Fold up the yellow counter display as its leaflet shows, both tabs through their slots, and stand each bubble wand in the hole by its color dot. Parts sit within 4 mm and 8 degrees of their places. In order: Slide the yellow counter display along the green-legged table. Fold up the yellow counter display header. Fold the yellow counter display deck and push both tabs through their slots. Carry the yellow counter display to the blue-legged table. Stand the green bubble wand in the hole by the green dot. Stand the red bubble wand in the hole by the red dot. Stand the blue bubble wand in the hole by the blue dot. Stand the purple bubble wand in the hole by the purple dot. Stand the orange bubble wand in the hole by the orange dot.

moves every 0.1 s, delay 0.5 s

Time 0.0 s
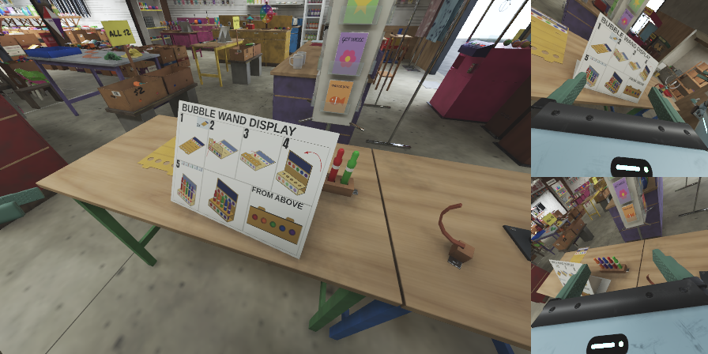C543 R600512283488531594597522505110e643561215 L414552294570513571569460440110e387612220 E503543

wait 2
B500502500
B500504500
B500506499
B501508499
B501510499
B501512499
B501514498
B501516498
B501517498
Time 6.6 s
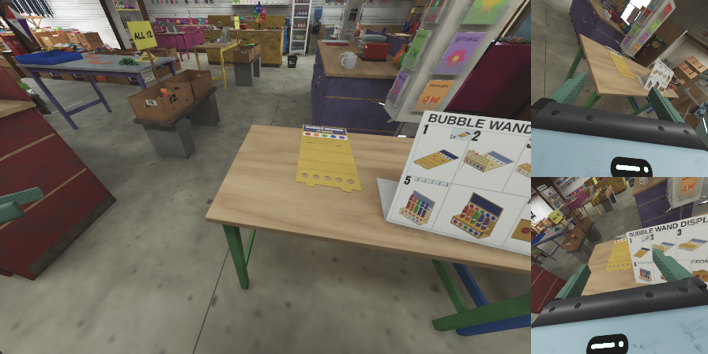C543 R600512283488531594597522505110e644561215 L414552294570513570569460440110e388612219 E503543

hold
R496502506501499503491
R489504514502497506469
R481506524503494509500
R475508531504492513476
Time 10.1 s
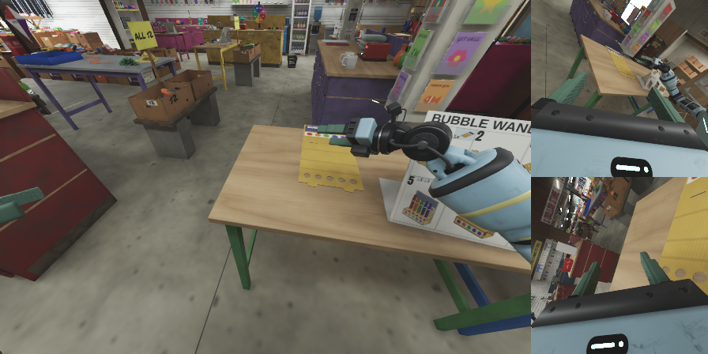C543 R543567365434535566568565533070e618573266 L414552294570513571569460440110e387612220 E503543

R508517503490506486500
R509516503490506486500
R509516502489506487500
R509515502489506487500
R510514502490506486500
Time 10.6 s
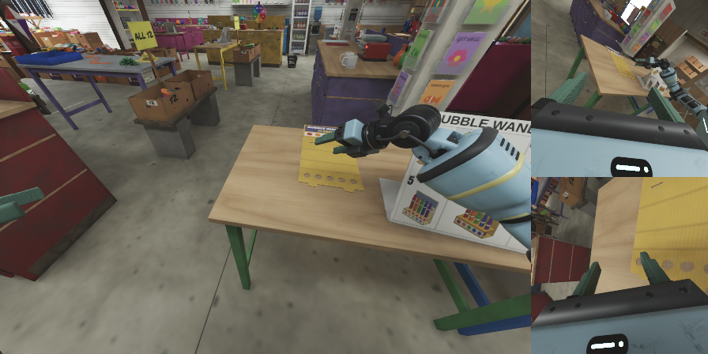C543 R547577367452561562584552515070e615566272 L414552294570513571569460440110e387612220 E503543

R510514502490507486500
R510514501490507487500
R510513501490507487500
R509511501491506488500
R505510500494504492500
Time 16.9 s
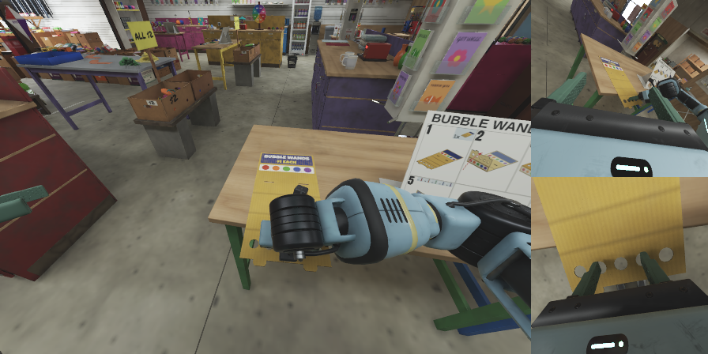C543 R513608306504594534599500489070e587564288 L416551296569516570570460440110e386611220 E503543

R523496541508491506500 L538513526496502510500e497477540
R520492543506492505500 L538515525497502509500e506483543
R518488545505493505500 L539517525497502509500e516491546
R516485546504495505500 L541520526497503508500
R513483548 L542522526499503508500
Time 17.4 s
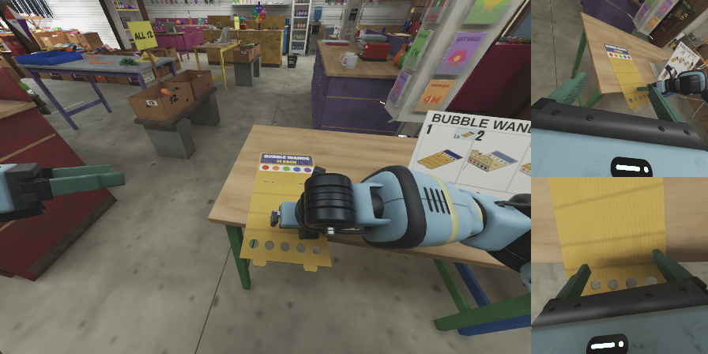C543 R522603319492590543600508501110e599561284 L436554312566540564575467443110e370593234 E503543

R510483549500500502500e489488510 L542524526500502509500
R508484550498503500500 L541525526500502509500
R507489548495506498500 L541526526500503508500
R505497545492509496500 L539527525501503507500
R504504540491512495500 L537527526503502507500
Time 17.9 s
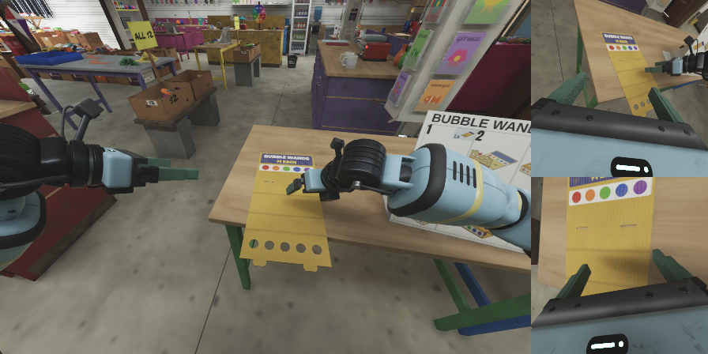C543 R532597343478584549597516515110e610559277 L457564326560555558578477441110e375585258 E503543

R504511532490513494500 L537529527504502508500
R504514522492512494500 L536531528505502508500
R502514511495507496500 L534532529507502508500
R500510504 L527528524506501507500
R500507501 L516520515504501504500
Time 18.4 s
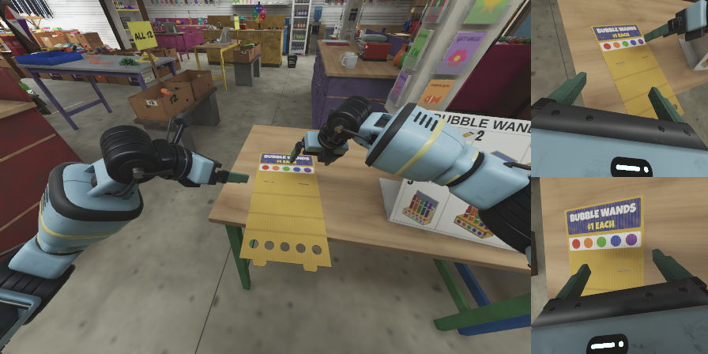C543 R537592370485589543599515504110e597553286 L479579340553563556578490438110e394589275 E503543

R499506500500501500500 L507513507
R499504499 L502509502501500500500
L501505500
R501501500 L501503500
hold
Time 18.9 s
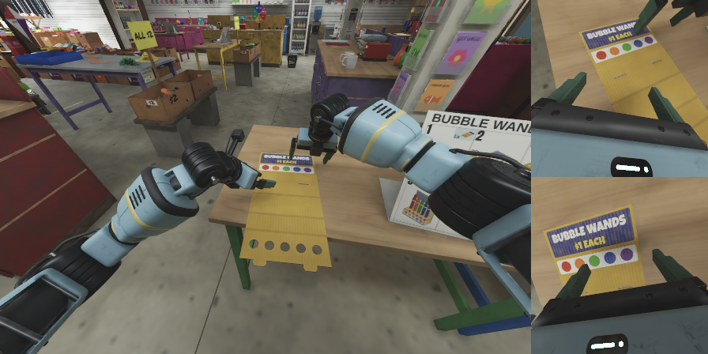C543 R538598378496594535599508489110e579551292 L495595355546565561576507435110e411592282 E503543

L500501500
hold
hold
R496507500 L497506499500499500500
R494514501 L495513498
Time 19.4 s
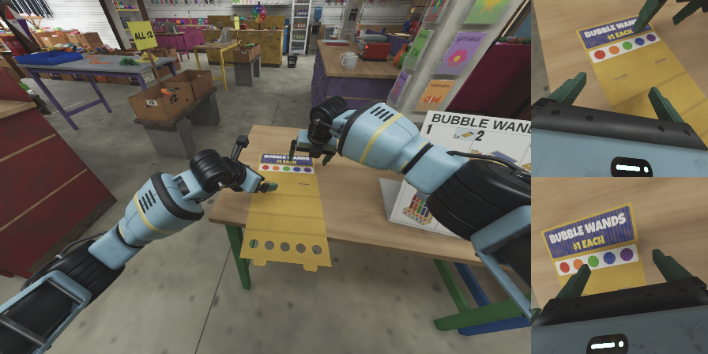C543 R538599378496594535599508488110e579552293 L496598356546564562576509435110e413593282 E503543

R495517501 L496517498500499500500
R499516501 L498516499
R500514500 L500514500
R500510500 L500511500
R499507500 L500510500
R500505500 L500509500
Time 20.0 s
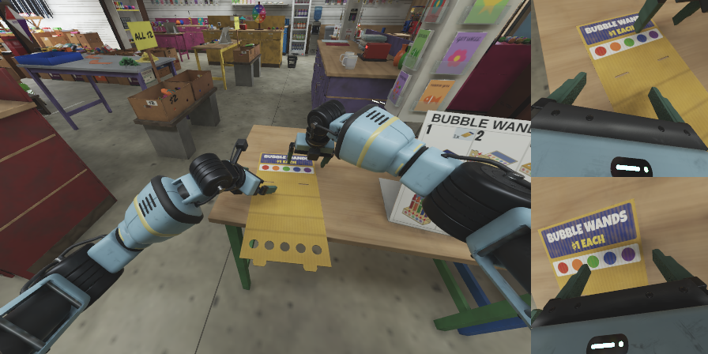C543 R537603378496594535599508488110e578554293 L495601355545564562576509436110e412595280 E503543

R500504500 L500510500
hold
hold
R497502500499500499500 L499513500
R494501501 L500516500
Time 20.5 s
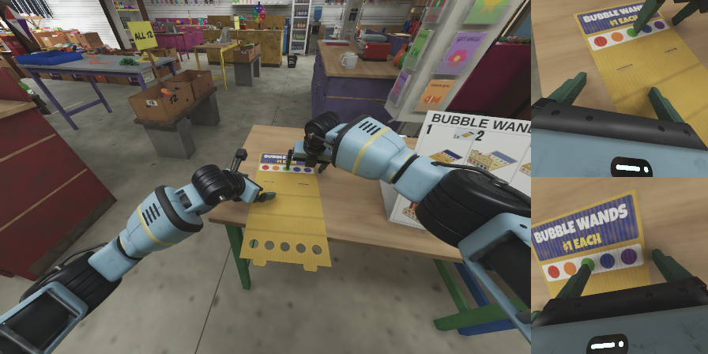C543 R537609378497594535599508488110e577557293 L495607355545563563577508436110e411598277 E503543

R492500501500501500500 L499516500
R494501502
R495503502500500500500
R495503501
R495500501501499502500 L497516501
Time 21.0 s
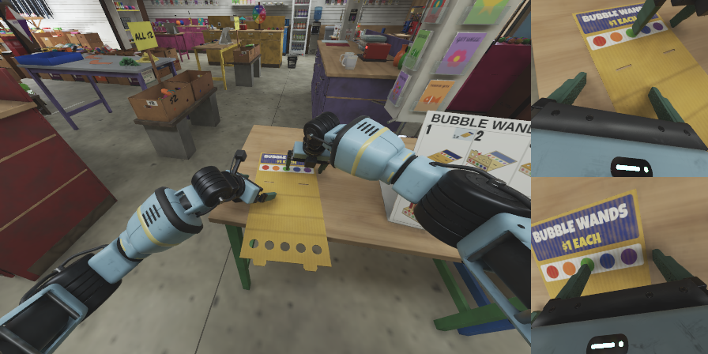C543 R536610378498594535599506489110e576557293 L495608355547562563577506436110e411598277 E503543

R496495501503499503500
R496489501506499503500
R496485500509499503500
R496482498513499503500 L498515501500502507500
R496479496515499503500 L500515502500506507500
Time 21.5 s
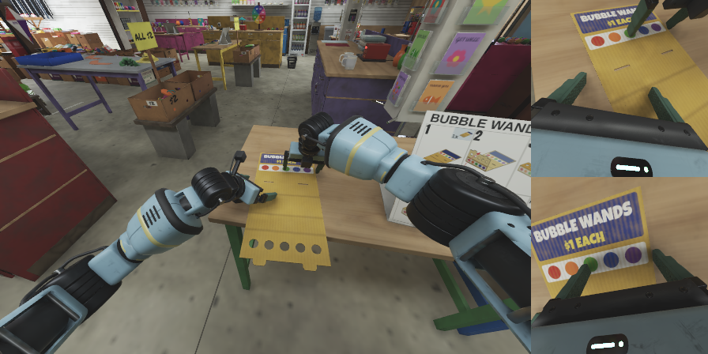C543 R534610379500594535599505488110e573557294 L496608355548561563577505436110e411599277 E503543

R495477494516498503500 L502515504500511506500
R495477492515498503500 L504515506501516506500
R495480491510498502500 L505515506501519506500
R498484492505498500500 L506515505501520505500
R498488494503498499500e507492498 L507515504501520505500
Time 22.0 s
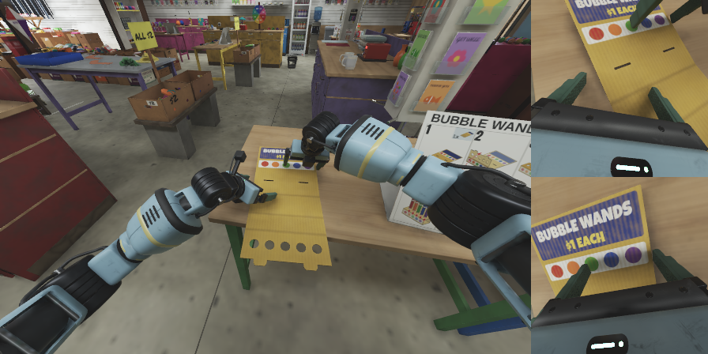C543 R534604378497588548599509490110e583556291 L496608355549561562576505435110e411599277 E503543

R500491495502499499500 L506515504501518505500
R508495494502499499500 L503515503502512506500
R516499494503499500500 L501515501502505506500
R512501497
R504501500500500500500
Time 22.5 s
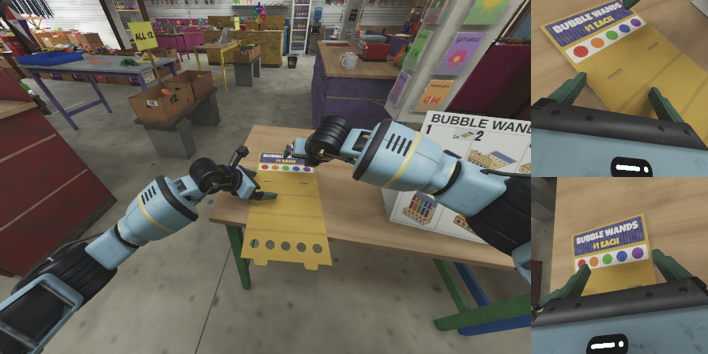C543 R532592374492575566599513496110e594555288 L499608358565561546554506416110e409593281 E503543

hold
hold
hold
hold
R500502502
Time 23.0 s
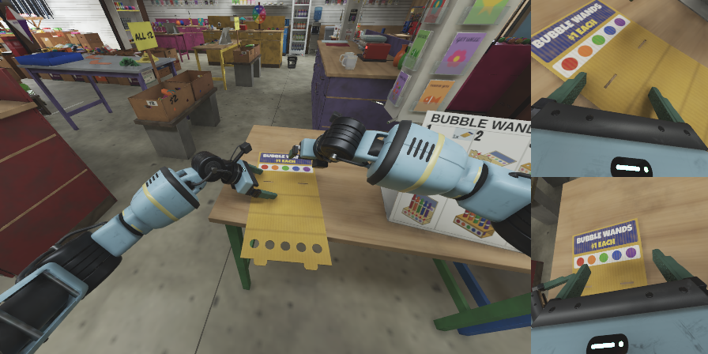C543 R536589370492572569599513498110e601554285 L501608359571562534538506408110e411590285 E503543

R500502503
hold
hold
hold
R501506504498501500500 L496515500502496505500
R503511508496502500500 L494515499502492505500
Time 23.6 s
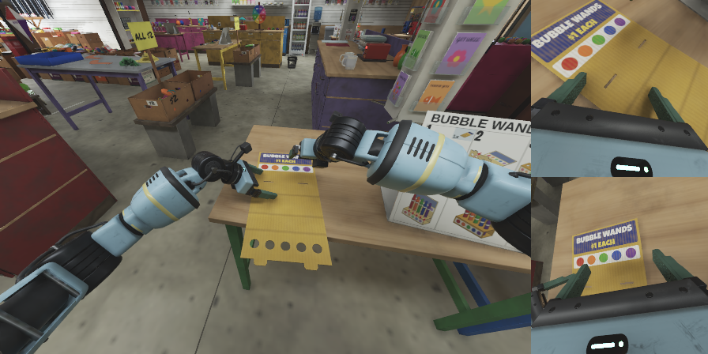C543 R536589371492572569599512498110e601554285 L501608359571562533538506408110e412589284 E503543

R503514510493502500500 L493516498502488505500
R503515511490502500500 L491516498501485505500
R502515511486502499500 L491516498501484506500
R500514511483502499500 L491516497502484506500
R499512510482501499500 L491516496501484506500
R499510508483501499500 L491516497501485506500
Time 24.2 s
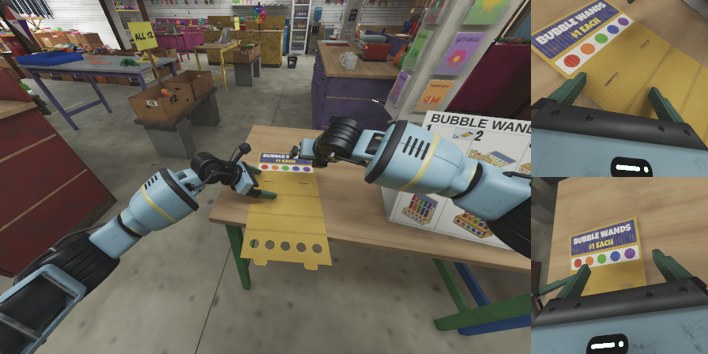C543 R537592372493574567599512496110e599554286 L500608358569562538544506410110e410590284 E503543

R499509505489501499500 L494516498501488506500
R499509503495500500500 L495516498500491506500
R500509502 L496516499500495506500
R501507502
R501505502
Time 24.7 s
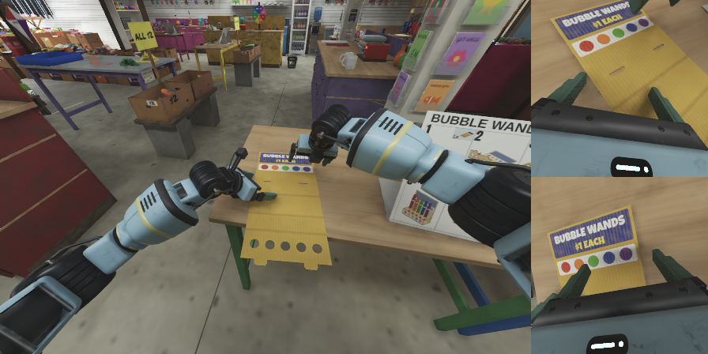C543 R538599377496589545599510490110e585553291 L497608356556562555567505426110e409595279 E503543

R500504502
hold
R500501501
hold
hold
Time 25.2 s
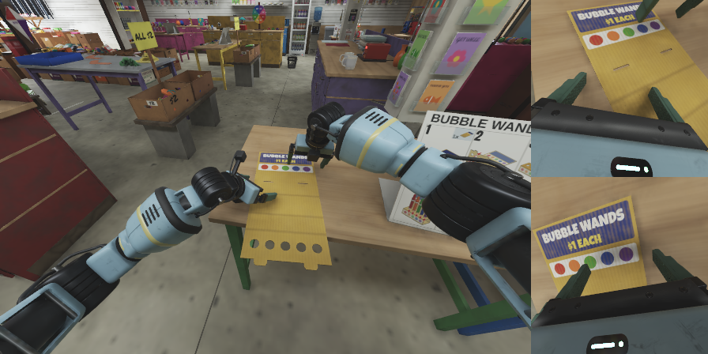C543 R537603379496594535599508489110e578553293 L496608355548562562576505436110e410598277 E503543

R497507503500500502500 L496516501500498506500
R495512504500499504500 L495516502
R496513503500499504500 L496516502500499507500
R498510502 L496515501500499507500
R498506501500500499500
R495504502500500497500
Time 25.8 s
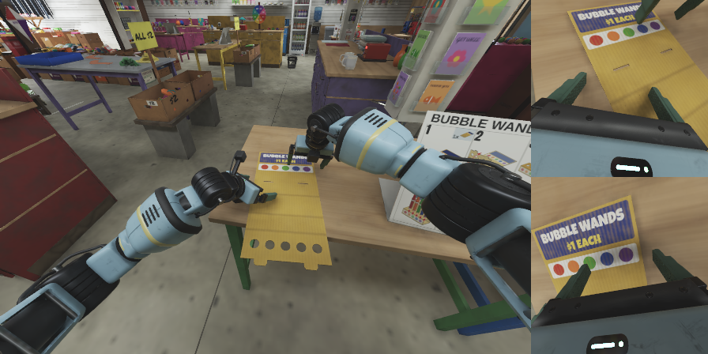C543 R537604379496594535599508489110e578554293 L496608355548562562576505436110e410598277 E503543

R492503502
R492502502
R495504502 L498516501
R495504501
R495501501501499502500
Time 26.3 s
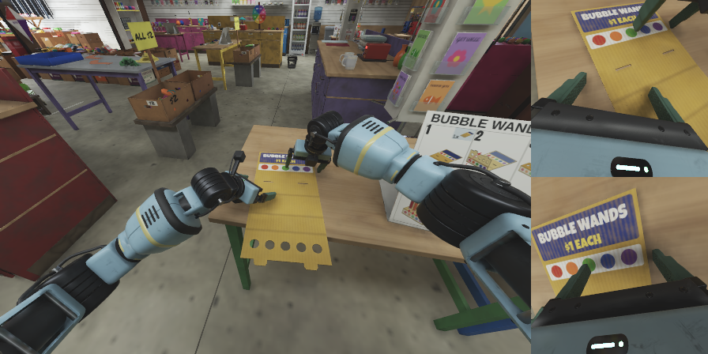C543 R536609379492593535599512490110e577557293 L495608356547561563578505437110e410598277 E503543

R496496501502499504500
R496490500506499504500
R496486500510499503500
R495482498513499503500 L498516501500502506500
R495479496515498503500 L499515502500506506500
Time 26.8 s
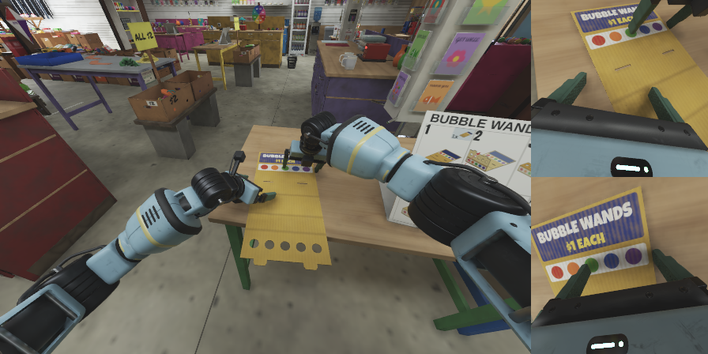C543 R534609380495593536599509489110e573556294 L495608356547561564578505437110e410598277 E503543

R495478493515498503500 L502515504500511506500
R495479491515498503500e528496490 L504515506500516506500
R495481490511497502500 L505515506500519506500
R494483490505497501500 L506515505501520506500
R494487492502497500500 L506515504502520506500
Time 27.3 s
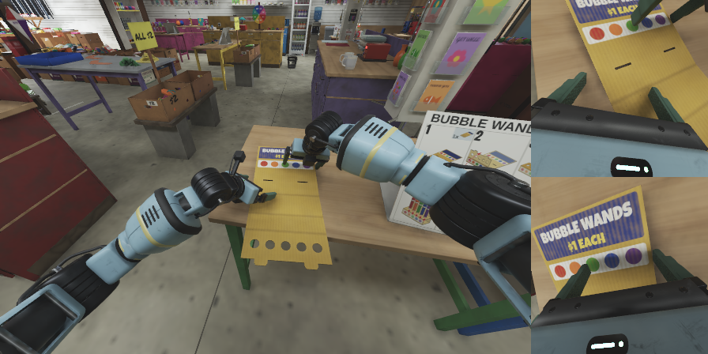C543 R533603379492587548599514492110e584556291 L495608356548561563577505436110e410598277 E503543

R496491493502498500500 L506515504502519505500
R504494493502499500500 L503515502501512505500
R512497493502499501500
R511500496 L499515500
hold
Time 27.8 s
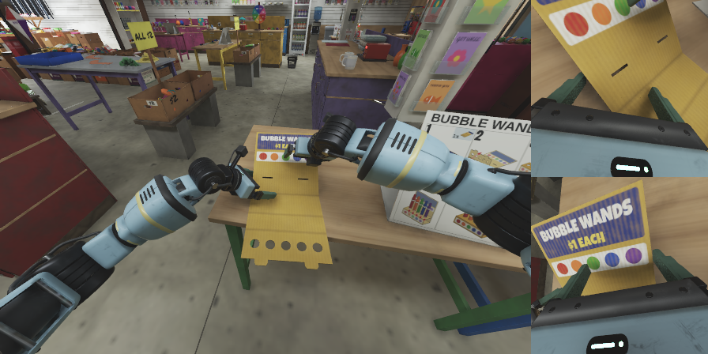C543 R532592375488574566599517499110e596554287 L498608358564561547555506417110e408592281 E503543

R500501502500500500500
hold
R501501501
R503498498 L497515501503499505500
R503496492499500500488 L496515502503498505500
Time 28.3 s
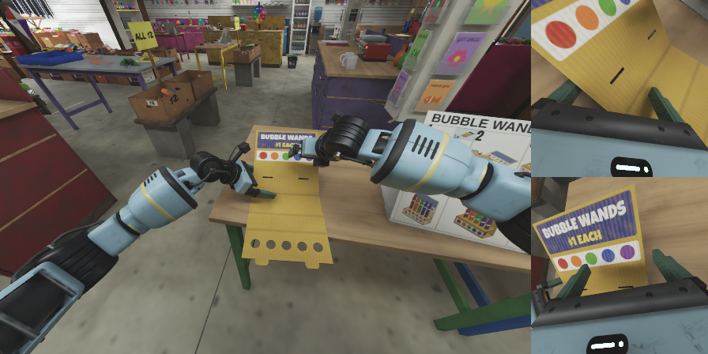C543 R536589371487571569599516502110e602553284 L500608359571562535540505409110e410589285 E503543

R498497479497500499500 L496515502
R491501466494501498473
R484505457492501497500e499494501
R480508452490501496477e494494504
R478509450489501496500e490497506 L497515499502502506500
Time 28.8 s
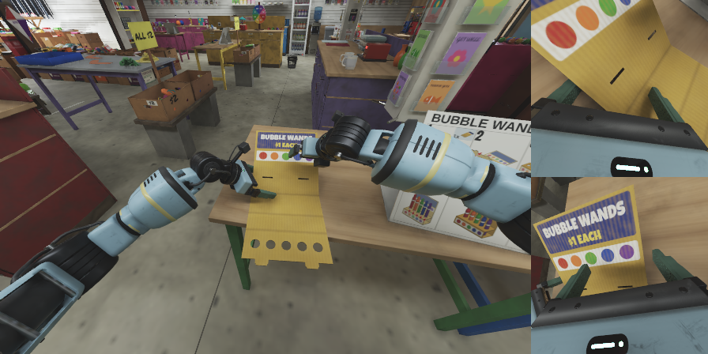C543 R536588370487571569599516502110e603553284 L500608359571561535541505409110e410589284 E503543

R478510449489501497478e487498507 L496515497502505505500
R478509449489502497500 L496514495503508505500
R477509449489502496477 L495514494503510505500
R477509448489501496500 L495514492503513505500
R478509448489501497479 L494514490503514504500
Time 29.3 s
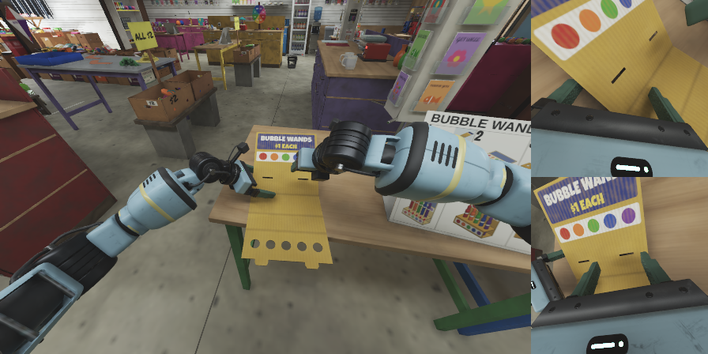C543 R530589351490579561599513499064e604551284 L500608360570561536542505409110e410589284 E503543

R479511450489501497500e473502510 L495514488503515504500
R480513452490501496491 L495514487503515504500
R484518458493501497500e476505507 L495514488503515504500
R489524466e483501504 L496514488504514504500
R494529474501500500500e488505502 L497514490504511504500
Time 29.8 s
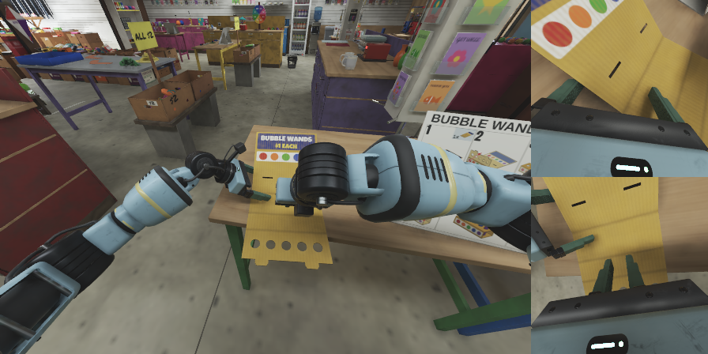C543 R517594322497590544600506495023e595552288 L497608357575562525527506404110e409588284 E503543

R498530481503500500500e491513500 L498514492503509504500
R499525488 L500514495
R500516496
R500511499 L501514498504502503500
R500508501
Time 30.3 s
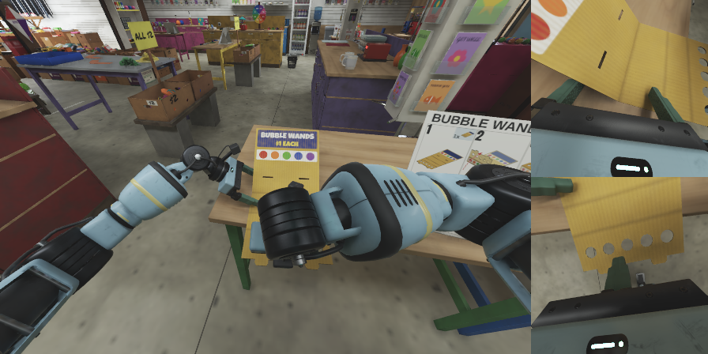C543 R508602298502595531600500493000e582553292 L494608351579561506503506400110e408586285 E503543

R500505501
R500503501
hold
hold
hold
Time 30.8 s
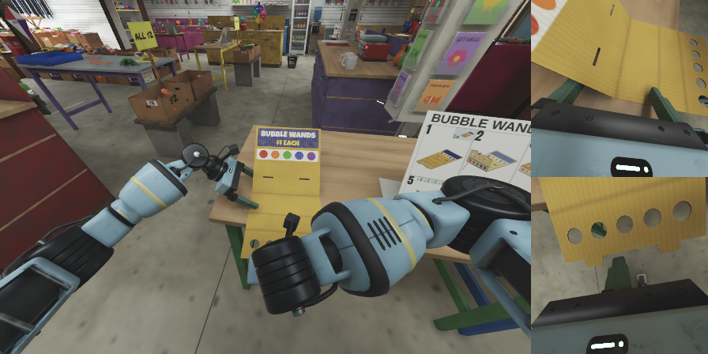C543 R507614292502594534600500493000e580559292 L493608349578562500495506400110e409586286 E503543

hold
hold
R500500501
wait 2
R500499506500501500500 L501513498
R501498511500502500500 L501512498504502503500
R501494510500502500500
R501489506
R501482506500498499500
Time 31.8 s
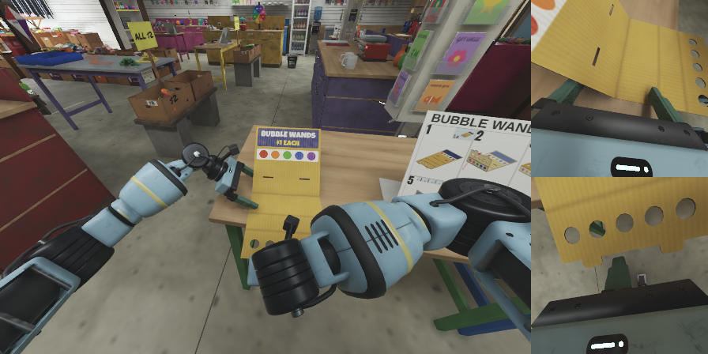C543 R507615292502594534600500493000e580560292 L493608349578562499495506400110e409586286 E503543

R502478508500494497500 L502512499
R503475510501490496500
R503473513501487495500
R504472516500485494500e504474500
R504472520500483494500e507473499
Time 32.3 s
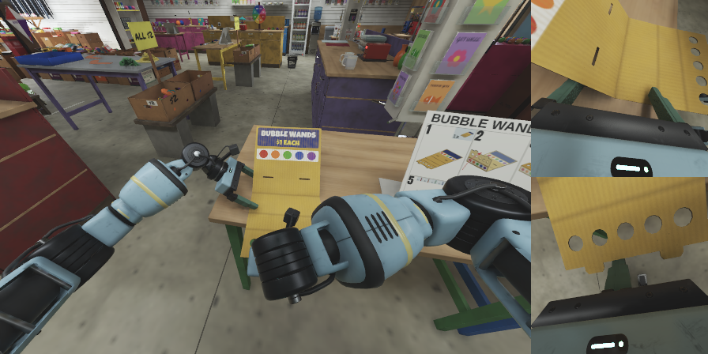C543 R507612295503594534600500491000e581558292 L493608349578562499494506400110e409586286 E503543

R505474525500482494500
R505477529499482493510
R499481531499482493509
R493484530500481493514
R489488528500481493500
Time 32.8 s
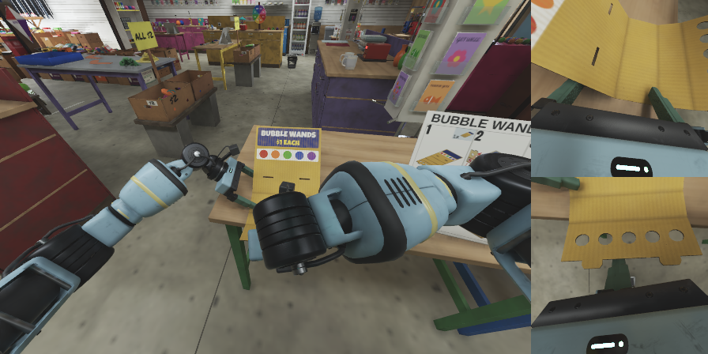C543 R508598299503594534599493511000e582547293 L493608349578562499494506400110e409586286 E503543

R489492528499482494516 L501512499
R488497527499482494500
R488501526500482494512
R487506524500481494500
R489508522500481494512
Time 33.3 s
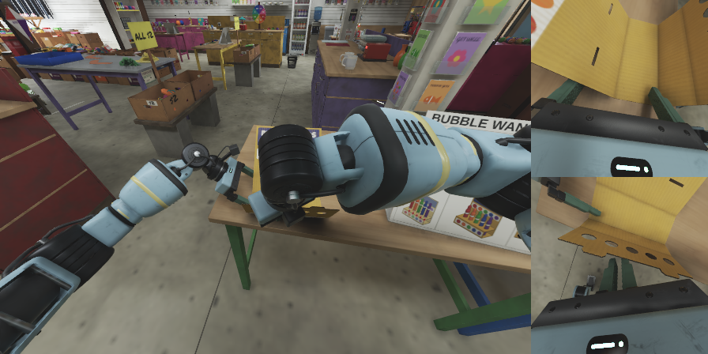C543 R508585313503594534588481544016e583537292 L494608349578562499494506400110e409586286 E503543

R491510516500482494500
R492511512500482494509
R494514510499481494500
R498515509499481494507
R502517508499482494500
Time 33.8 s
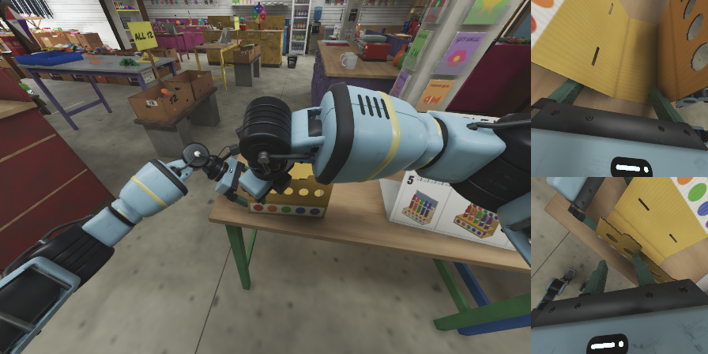C543 R502584327503594534565472571044e575536293 L494608349578562499494506400110e409586286 E503543

R506517507499483494500
R506517505499486495500
R505516504499490496500
R502515504499495498500
R501512502499499500492
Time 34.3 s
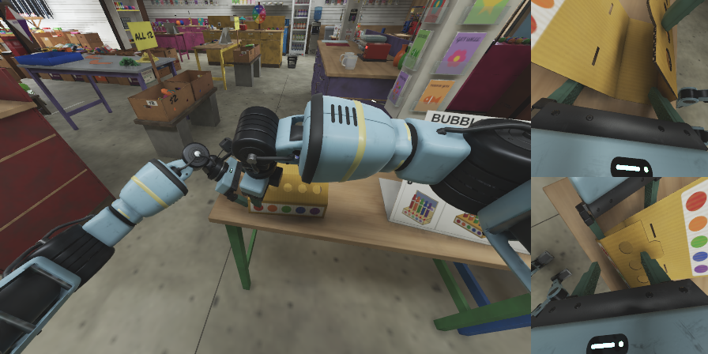C543 R499589333503594534536467587072e571538294 L494608349578562499494505400109e409585286 E503543

R500507497500500500500
R500504493500500500494
R500502494
R500501497
hold
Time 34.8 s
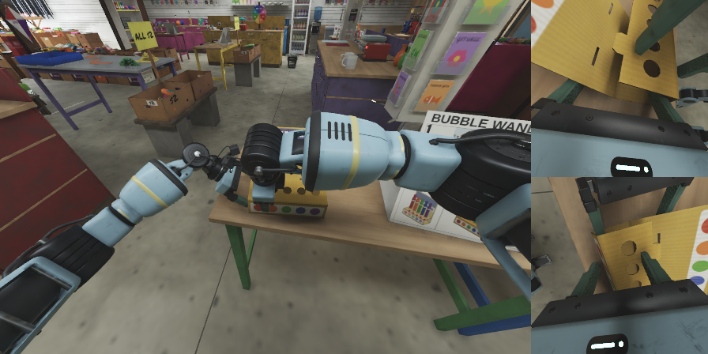C543 R501598336503594534509465593073e572541294 L494608349578562499494506400110e409586286 E503543

hold
L501513501503501503480
L501513501502501503460
L501513501502501502467
L501513500501501502460
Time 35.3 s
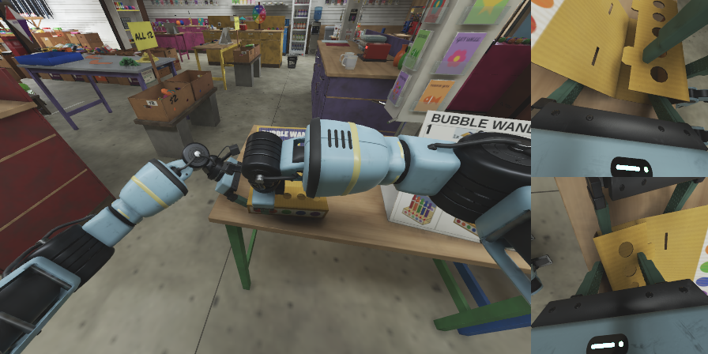C543 R501600334503594535509465593061e573542294 L494608349578562499494506400110e409586286 E503543

R500500501 L501512500500501503500
L501511500500501503469
R500499501 L501511500500500502500
L502510499499500502477
R500499500 L501509499498501503500
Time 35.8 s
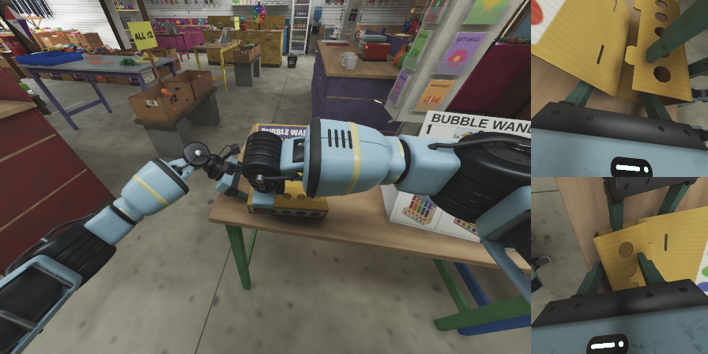C543 R501600334503594535509465593061e573542294 L494609350578562498494504400073e410585286 E503543

L501508498498501503486
L501507498
hold
R500502502 L501506501
R500503503
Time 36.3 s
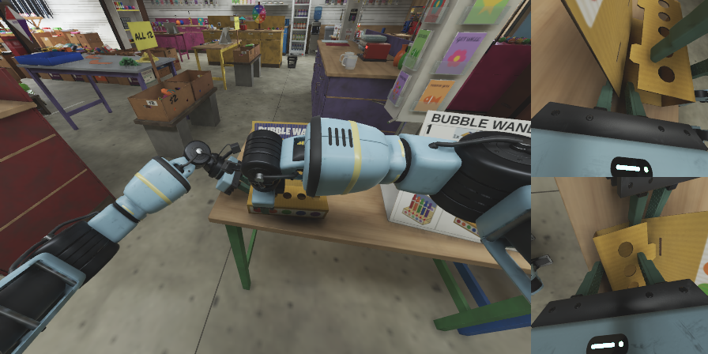C543 R501599334503594535509465593061e573542294 L494609351578563496494502400022e411584287 E503543

R500504503
R500505503
R500506503
R501507503
R501506503
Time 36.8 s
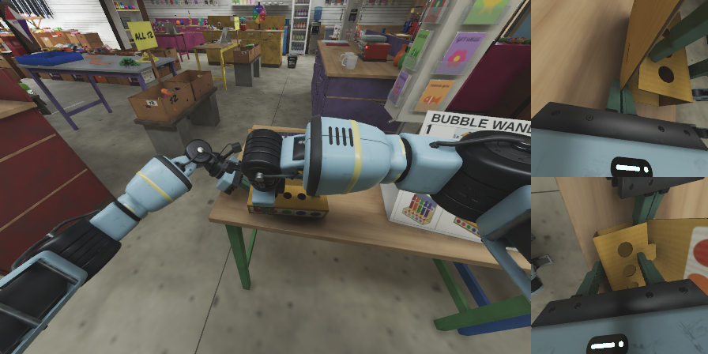C543 R501599334503594535509465593061e573541294 L494609350577563494492500400001e412584288 E503543

R500507502
R500508502
R501508502
R501506504
R501504507
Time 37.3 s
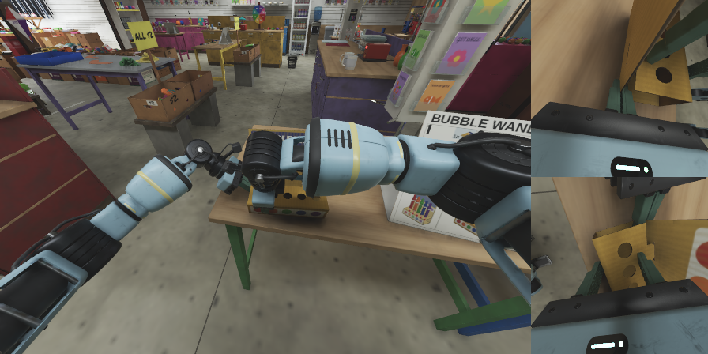C543 R501600335503594535509465593061e573542294 L494609350577563494492499400001e412584288 E503543

R501502508
R501502508
R501501508
R501502507
R500502504 L500506500500500502500
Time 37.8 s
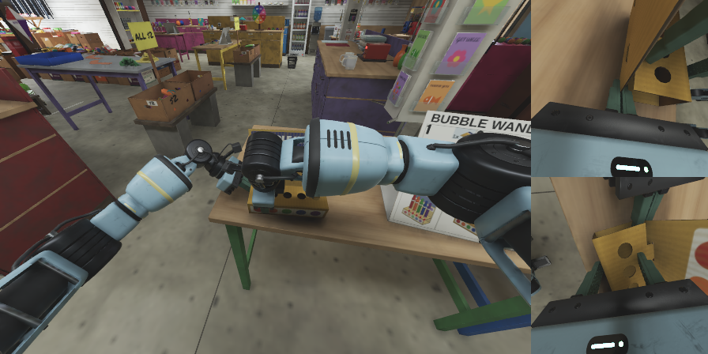C543 R501600336503593536509464593061e573542294 L494609350577563494492499400001e412584288 E503543

R500502499
R500502497
R499502495e500497500
hold
hold
